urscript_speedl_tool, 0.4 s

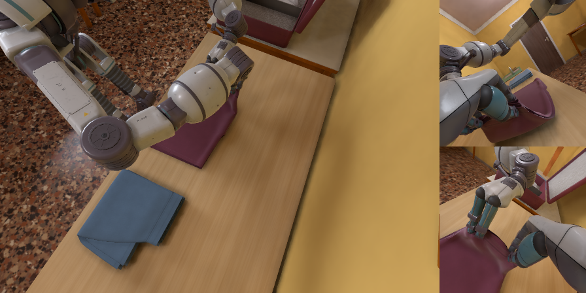R 101 770 614, -5 99 -11, 41 12 90, 0, tips 20 49 154, 26 69 155, 5 65 155. L 0 783 676, -20 86 -47, 35 52 78, 0, tips 21 -45 155, 31 -65 155, 4 -63 155. Base. Camera 1699, 5 91 40, 100 -5 0

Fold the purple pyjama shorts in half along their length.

speedl(in_tool([-0.002, -0.105, -0.081, -0.06, 0.01, -0.01]), a=5) # right
rq_move(255) # right
set_thumb([0.000, 0.000, 0.000]) # right
set_index([0.000, 0.000, 0.000]) # right
set_middle([0.000, 0.000, 0.000]) # right
speedl(in_tool([-0.002, -0.134, -0.034, -0.34, 0.01, 0.00]), a=5) # left
rq_move(254) # left
set_thumb([0.000, 0.000, 0.000]) # left
set_index([0.000, 0.000, 0.000]) # left
set_middle([0.000, 0.000, 0.000]) # left
set_base([0.000, 0.000, 0.000])
